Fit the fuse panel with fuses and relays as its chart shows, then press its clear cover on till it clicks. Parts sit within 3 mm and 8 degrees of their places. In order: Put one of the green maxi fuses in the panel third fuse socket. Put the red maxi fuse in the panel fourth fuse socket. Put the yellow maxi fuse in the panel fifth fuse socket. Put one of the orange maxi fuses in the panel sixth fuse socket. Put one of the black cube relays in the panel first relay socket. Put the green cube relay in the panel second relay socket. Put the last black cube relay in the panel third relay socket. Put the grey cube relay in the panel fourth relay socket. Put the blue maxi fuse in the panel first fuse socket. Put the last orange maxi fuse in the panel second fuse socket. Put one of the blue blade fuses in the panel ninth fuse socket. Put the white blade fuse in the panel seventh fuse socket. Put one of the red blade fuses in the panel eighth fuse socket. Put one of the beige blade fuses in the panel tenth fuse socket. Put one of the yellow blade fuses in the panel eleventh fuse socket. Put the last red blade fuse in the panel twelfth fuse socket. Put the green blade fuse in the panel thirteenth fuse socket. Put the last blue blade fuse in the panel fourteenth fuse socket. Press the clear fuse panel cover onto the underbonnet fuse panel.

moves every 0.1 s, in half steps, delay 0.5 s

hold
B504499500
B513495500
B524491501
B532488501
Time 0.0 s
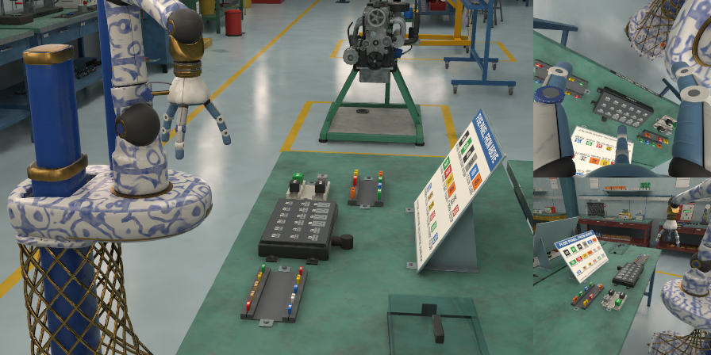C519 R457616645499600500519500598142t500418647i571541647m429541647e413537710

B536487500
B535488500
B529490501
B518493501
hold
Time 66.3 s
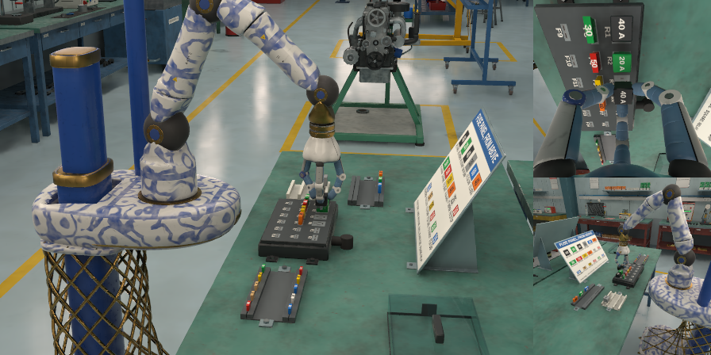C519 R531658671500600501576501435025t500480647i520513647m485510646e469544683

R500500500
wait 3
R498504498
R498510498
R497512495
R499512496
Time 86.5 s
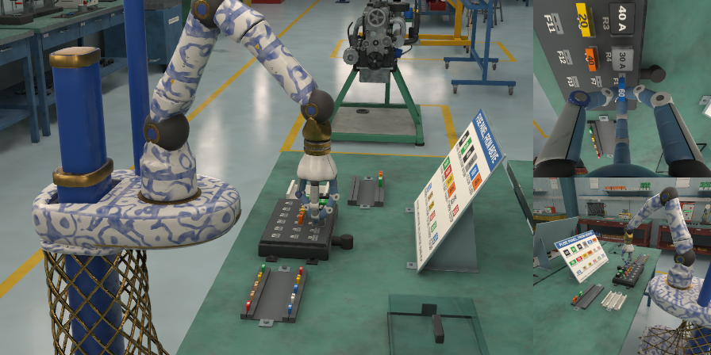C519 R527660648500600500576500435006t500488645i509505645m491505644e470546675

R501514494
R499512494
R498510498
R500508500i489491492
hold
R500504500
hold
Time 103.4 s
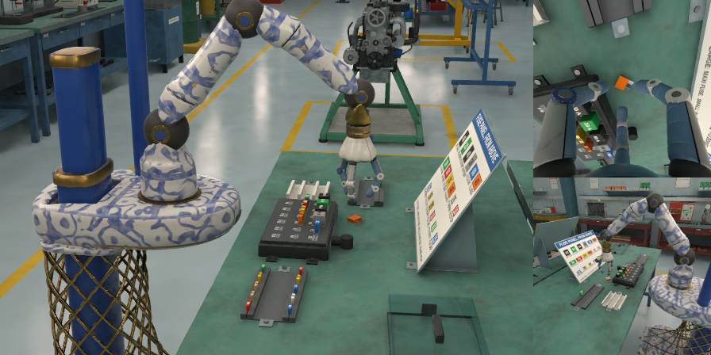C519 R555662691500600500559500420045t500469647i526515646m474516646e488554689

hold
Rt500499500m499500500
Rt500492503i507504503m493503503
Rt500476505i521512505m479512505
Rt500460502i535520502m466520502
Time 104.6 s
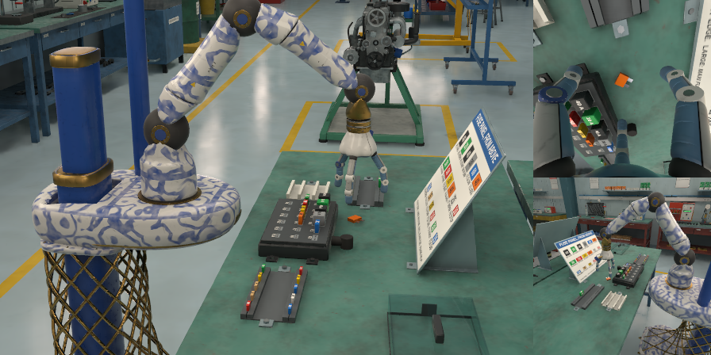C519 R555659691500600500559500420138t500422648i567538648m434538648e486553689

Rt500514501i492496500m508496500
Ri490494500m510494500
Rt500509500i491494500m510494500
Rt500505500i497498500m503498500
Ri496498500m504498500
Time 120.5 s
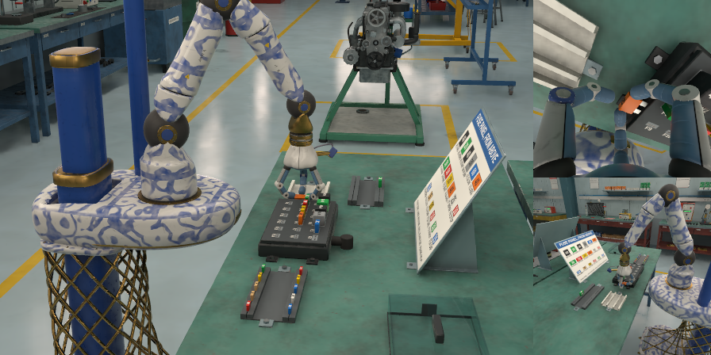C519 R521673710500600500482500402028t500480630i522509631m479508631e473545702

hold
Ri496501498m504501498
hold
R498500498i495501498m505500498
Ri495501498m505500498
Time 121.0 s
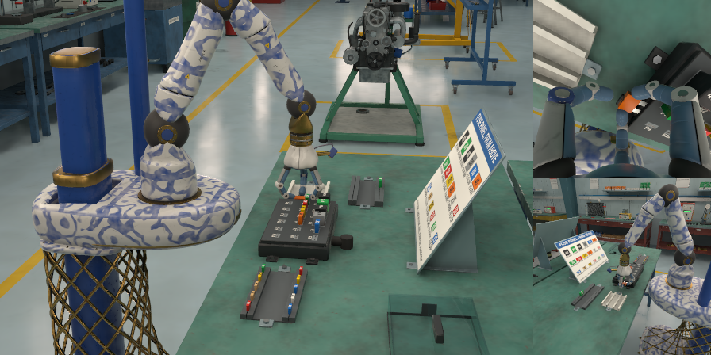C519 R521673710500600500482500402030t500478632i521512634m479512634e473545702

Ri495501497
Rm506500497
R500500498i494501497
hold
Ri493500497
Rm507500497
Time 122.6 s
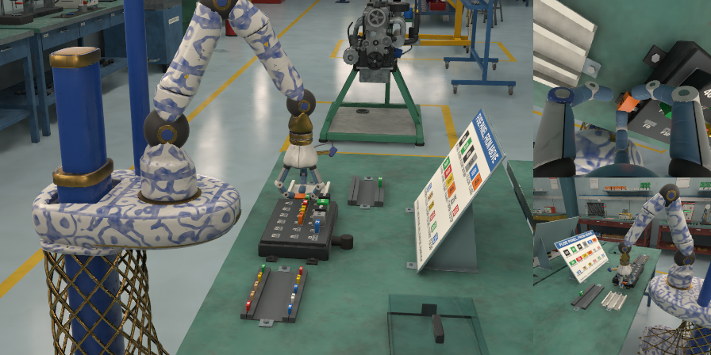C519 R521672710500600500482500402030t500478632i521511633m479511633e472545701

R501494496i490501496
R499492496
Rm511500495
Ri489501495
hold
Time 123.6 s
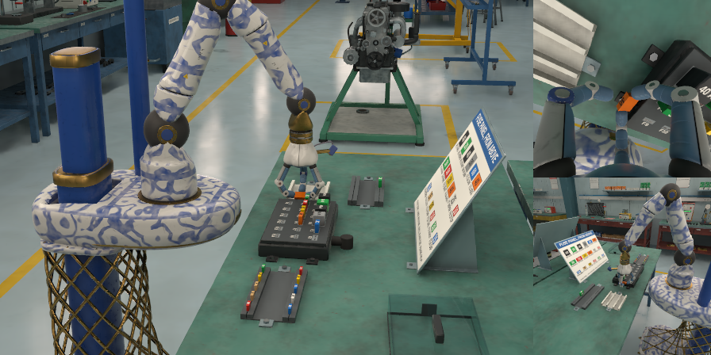C519 R520671709500600500482500402030t500478632i521511633m479511633e472544701

R500492492i487502494
R499494494
Rm514500494
hold
Ri486501493m514500493
Rm515500493
hold
R498498498
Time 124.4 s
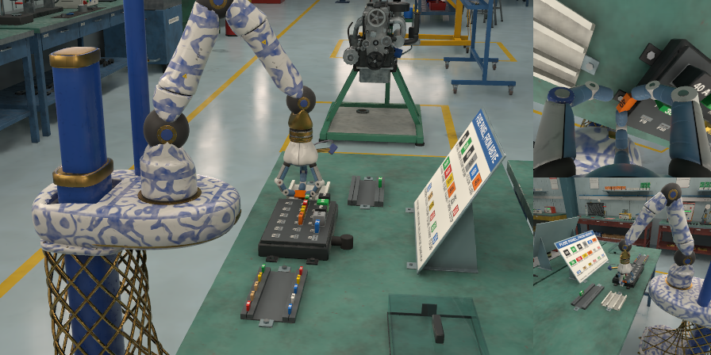C519 R520670708500600500483500402030t500478632i521511633m479511633e471544701

R499494494
R500494490m516500492
R499496494i485501492
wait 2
R499496494i484500492m517499492
R499496487
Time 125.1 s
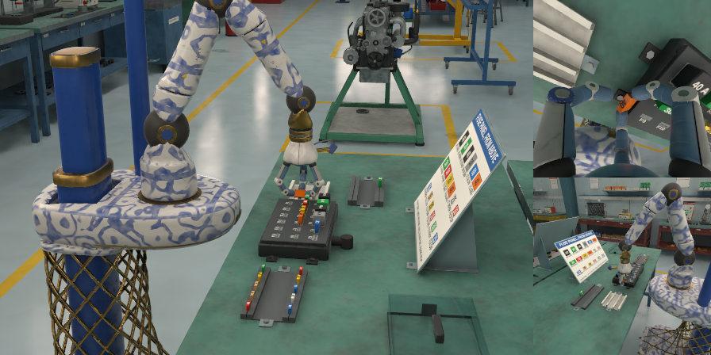C519 R520669708500600500483500402030t500478632i521512633m479511633e470543700

Rm517499491
Ri483500491
R500500500
Rm518499491
Ri482500491
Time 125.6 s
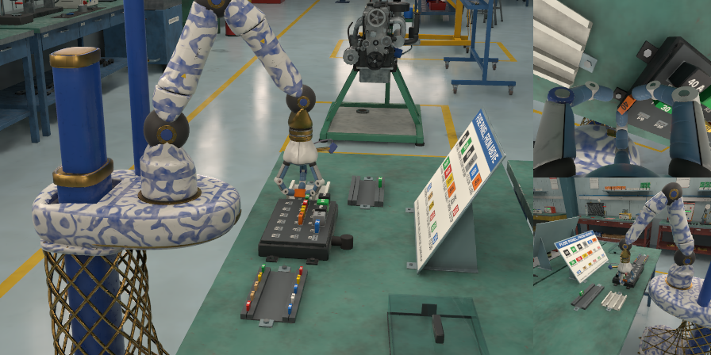C519 R520668707500600500483500402030t500478632i521512633m479511633e469543700

hold
R500500498i482499491m518499490
R499498494
R498498491i481499490m519499490
hold
R499500496
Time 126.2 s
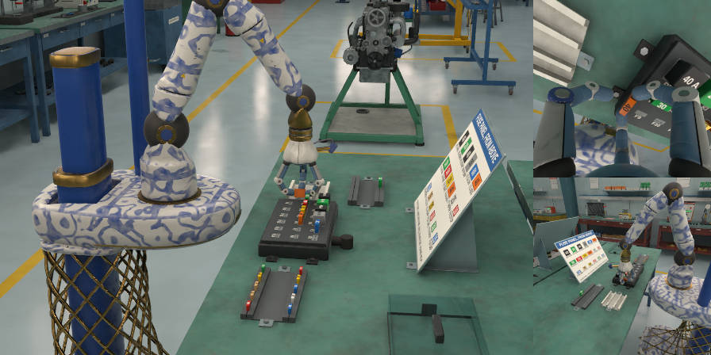C519 R520668706500600500482500402030t500478632i521512633m479511633e469543700

R500500498
Rm519499489
Ri480499489m520499489
hold
Ri480498489
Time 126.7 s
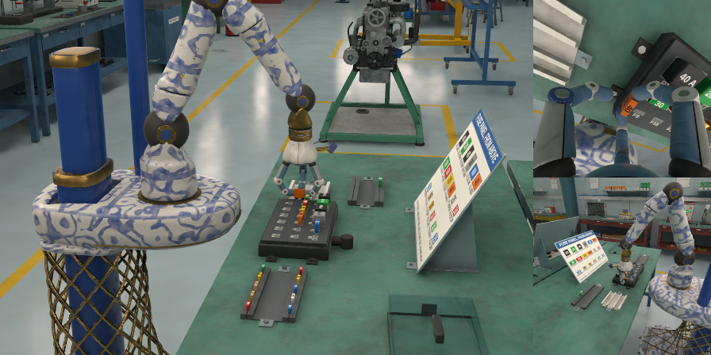C519 R520668705500600500483500402030t500478632i521512633m479511633e469543699

R499500496i479498489
R499500494
Rm521499488
Ri479498488
hold
Ri478498488
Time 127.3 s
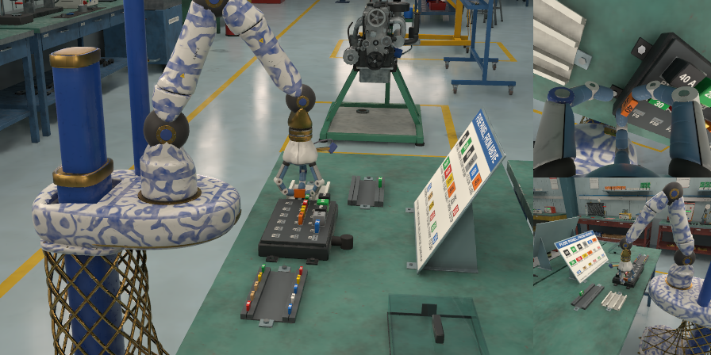C519 R520668705500600500483500402030t500478632i521512633m479511633e469543699

Rm522499488
hold
Rm522499487
R498496498i477498487
R498492498
R501486496m523499487
R501482496
R498486498
Ri476497486m523498486
hold
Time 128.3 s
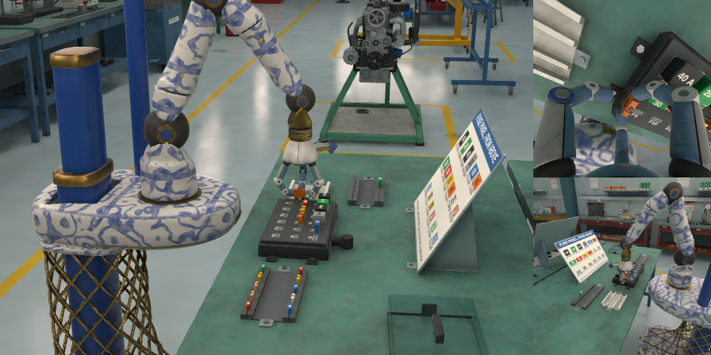C519 R520668704500600500483500402030t500478632i521512633m479511633e468543699

hold
R500496500
R502490500500498500500i475497485m524497485
R502484500500492500500
R500476500500484500500i475496485
R500470500500474500500i475496484
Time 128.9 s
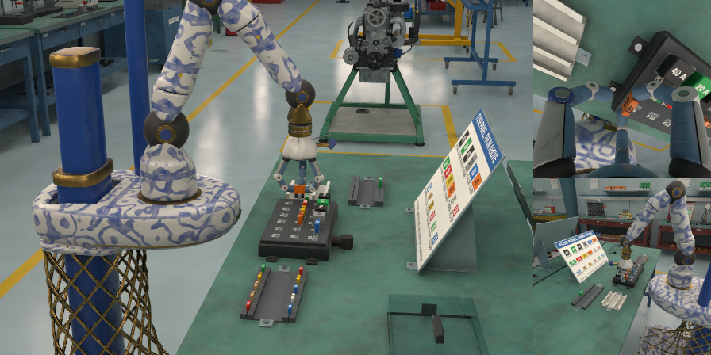C519 R520665704500600500482500402031t500478632i521512633m479512633e466542699

R503468503500468500500
R516480510500466500500i474496484
R529494517500466500500m525497484
R534502520500466500500i474496483
R534502520500466500500
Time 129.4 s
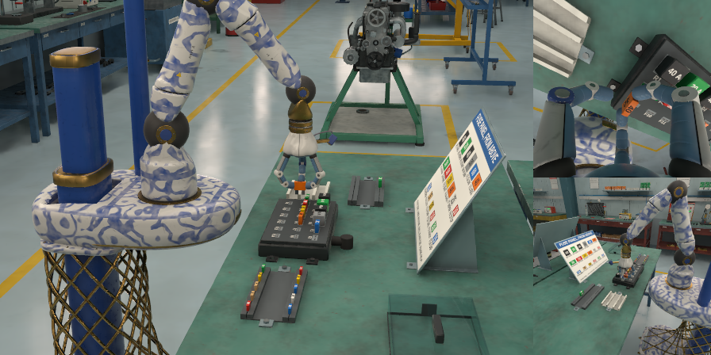C519 R520661704500600500491500400031t500478632i521512633m479512633e462541698

R534502520500466500500
R534502520500466500500
R534502520502466498500i473496482m526496483
R533502520502466498500
R533502518500466498500i473495482
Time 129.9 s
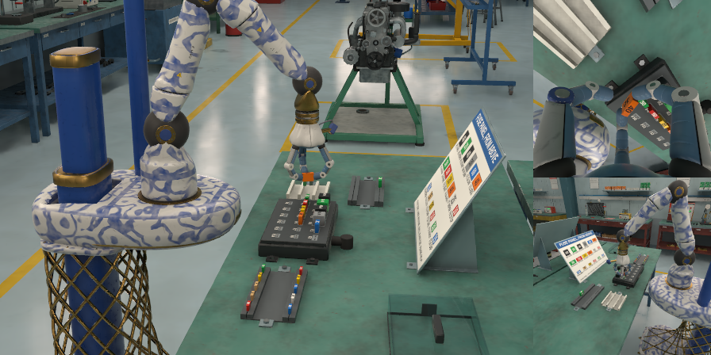C519 R526658708500600500522500403031t500478632i521512633m479512633e466542699

R533502518500466498500
R533504518500466500500
R533504520500468500500i472495481m526496482
R533504520500468498500
R533504518500466498500m527496482
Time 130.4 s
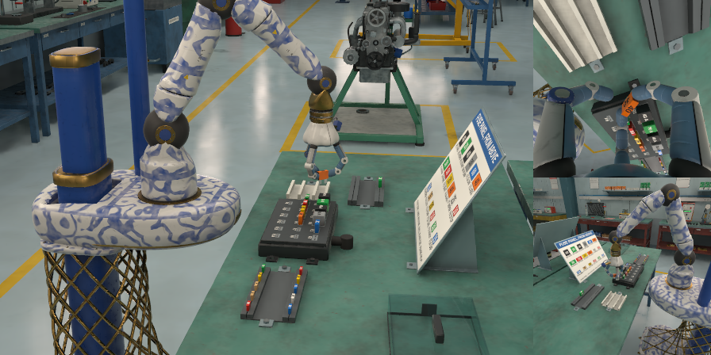C519 R535658713500600500552500415031t500478632i521512633m479512633e474545699

R533504518500466498500
R533504518500466500500i472495480e530518492
R533506518500466500500i471495480m527495481
R531512515500466498500
R520522513500468498500
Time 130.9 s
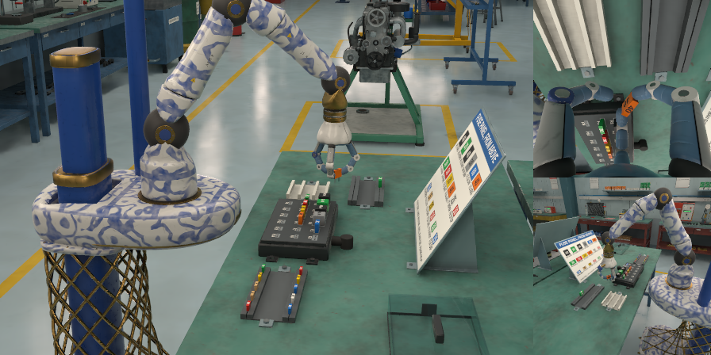C519 R544659718500600500576500435030t500478632i521512633m479512633e482550700

R509528506500470498500i471495479
R504528501500474500500m528495481
R500524500500478500500
R500518500500484500500m528495480
R500510500500492498500
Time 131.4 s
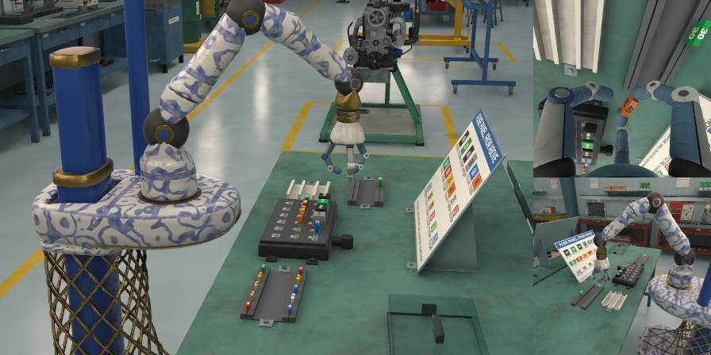C519 R553662722500600500593500462030t500478632i521512633m479512633e490555699

R500506500500496498500i470494478
R498504500m529495480
R500504500
Rm529495479
hold
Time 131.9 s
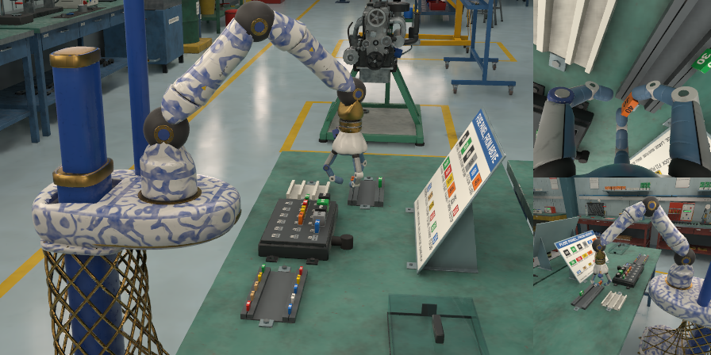C519 R553668723500600500598500481030t500478632i521512633m479511633e493557698

hold
Ri470495477
Rm530495478
hold
hold
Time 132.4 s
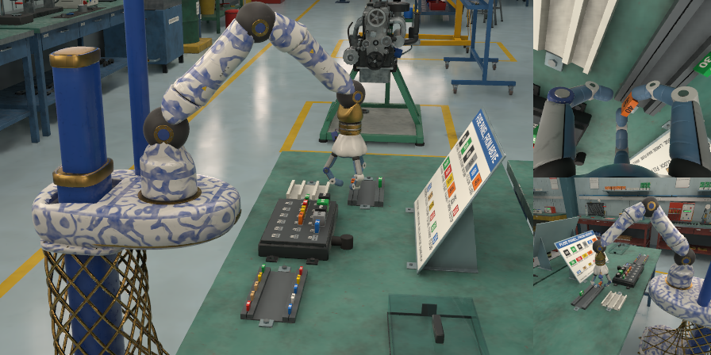C519 R553669723500600500598500483030t500478632i521512633m479511633e493558698

R500506500
R500512500
R500512500
R500506500
R500502500m530495477
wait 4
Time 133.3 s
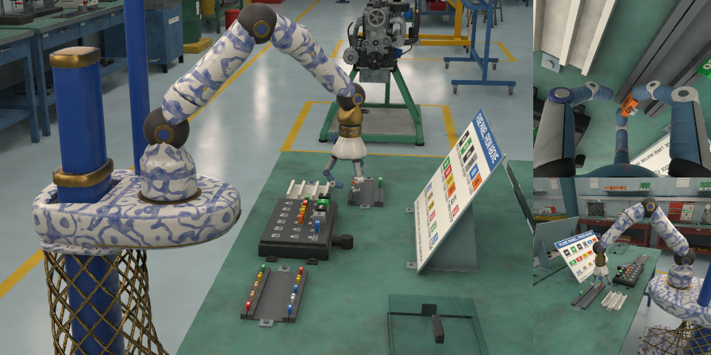C519 R553671723500600500598500483030t500478632i521512633m479511633e494559699

R500500500m531496477
hold
hold
R500500500
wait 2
R500500500
R502502500i469495476
Rm531496476
R500500498
hold
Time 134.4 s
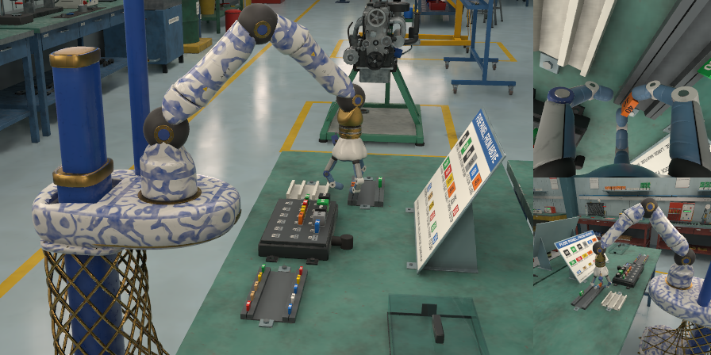C519 R553672723500600500598500483030t500478632i521512633m479511633e495559699

hold
hold
hold
R500500500
Ri469496476
hold
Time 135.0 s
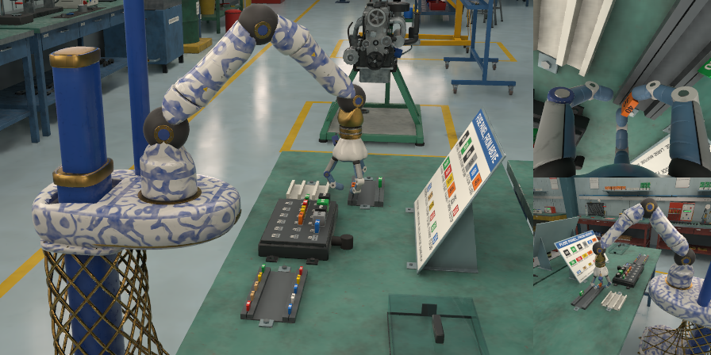C519 R554672723500600500598500483031t500478632i521512633m479512633e495559699

R500500500
hold
hold
R500500500
hold
hold
Rm531497476
hold
hold
R500502500
hold
hold
hold
R500502500
hold
Rm532497476
hold
hold
R498502500
R496502501
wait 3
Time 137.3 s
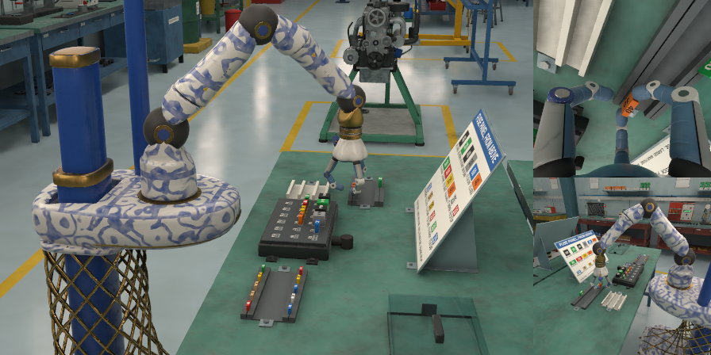C519 R554672723500600500598499483031t500478632i521512633m479512633e495559699

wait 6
R496502501
hold
hold
Ri468496476
hold
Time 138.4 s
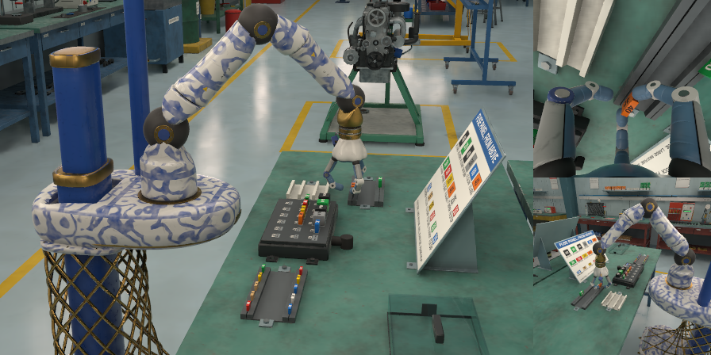C519 R554672723501600500598499483031t500478632i521512633m479512633e495559699

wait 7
R496502501
hold
hold
hold
hold
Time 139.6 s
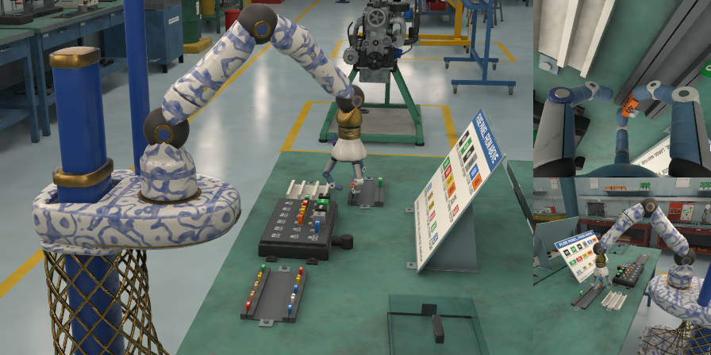C519 R553672723501600500598499483031t500478632i521512633m479512633e495559699

R498502500
Rm531496476
hold
R500500500
hold
hold
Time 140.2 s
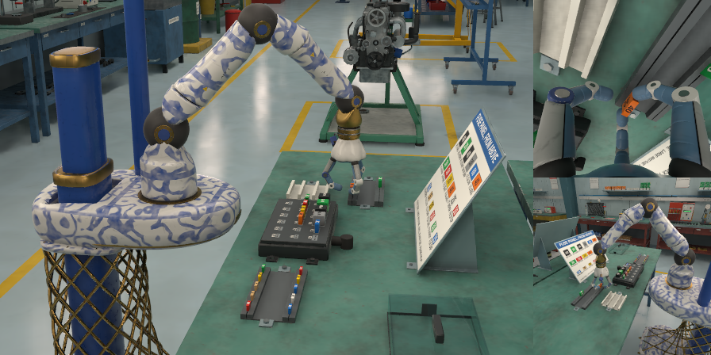C519 R553672723500600500598500483031t500478632i521512633m479512633e495559699

R500502500
hold
R500502500
hold
hold
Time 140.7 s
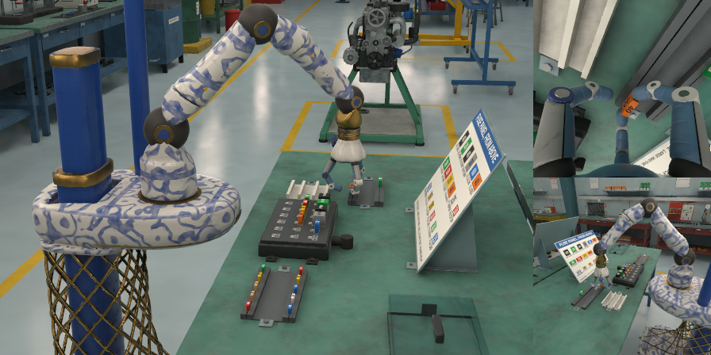C519 R553673723500600500598500483031t500478632i521512633m479512633e495559699

hold
hold
R498502500
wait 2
R500500500
hold
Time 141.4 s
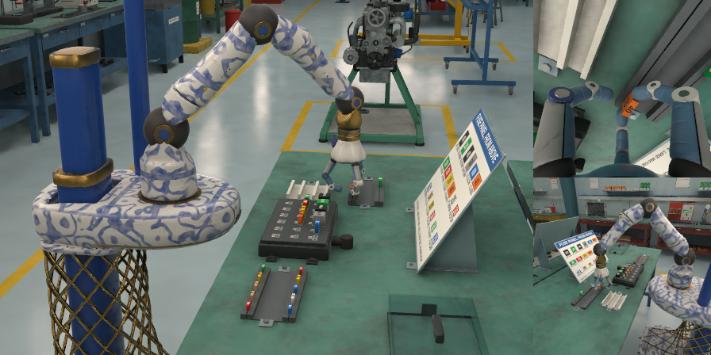C519 R553673723500600500598500483031t500478632i521512633m479512633e495559699

hold
R500500500
hold
R502506500
R500510500
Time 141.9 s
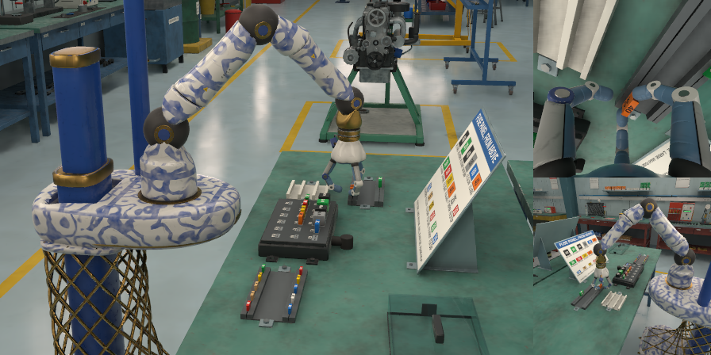C519 R553674723500600500598500483031t500478632i521512633m479512633e495559699

hold
R500502498
hold
hold
hold
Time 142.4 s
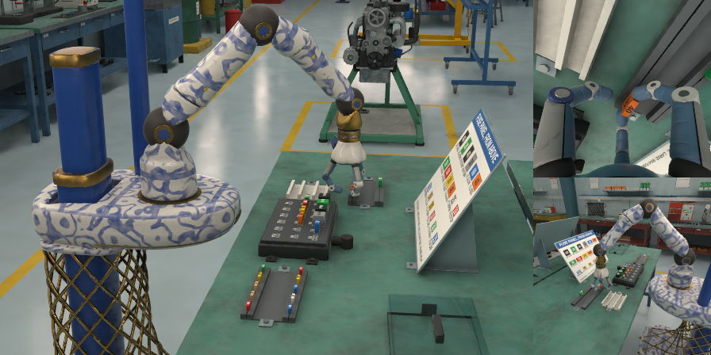C519 R553675723500600500598500483031t500478632i521512633m479512633e496560699

Rt500497500i471497477m529498477
Rt500493500i474499479m526500479
Rt500494500i475500480m525500480
Ri476500481m524500481
R500498500m524500483
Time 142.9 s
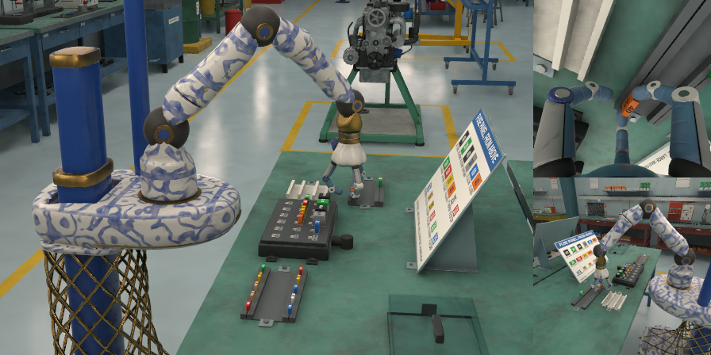C519 R553675723500600500598500483031t500478632i521512633m479512633e496560699

Ri476499483m523500484
Ri477499484m523500485
Ri477499485m522500486
Ri478499486
Rm521500487
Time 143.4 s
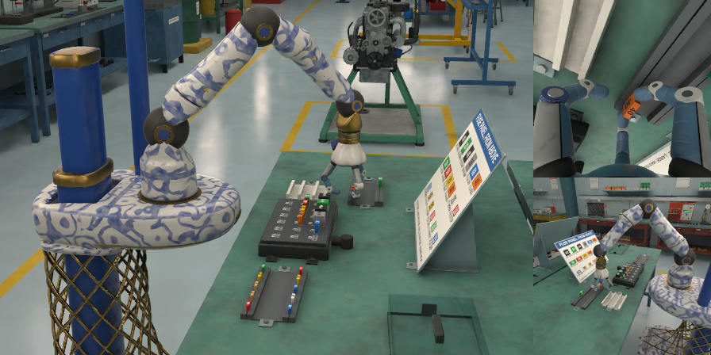C519 R553675723500600500598500483037t500471632i522514631m479514630e496560699

Ri479499487m521500488
Ri479499488m520500488
Ri480500488m520500489
Ri480500489m519500490
R502490500i481500489
R502478500i481500490m518501491
R500466500i482500491m517501491
R500460498i483500492m517501492
R500464500m516499492
R500472500i484498492
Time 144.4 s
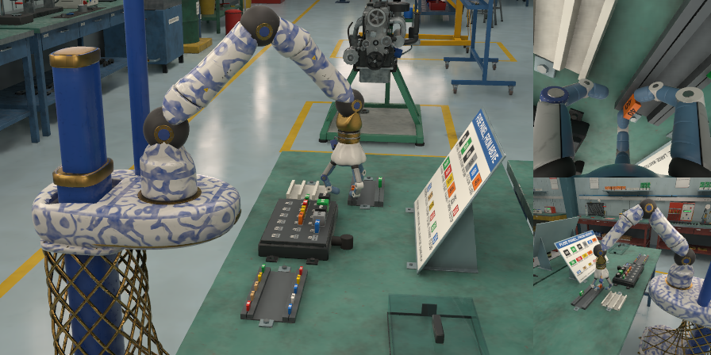C519 R553675723500600500598500483037t500471632i521514630m479514630e496560699

R500484500m516499493
Ri485498493m515498493
Ri486498493
Ri487498494m514498494
R500496500m513498494
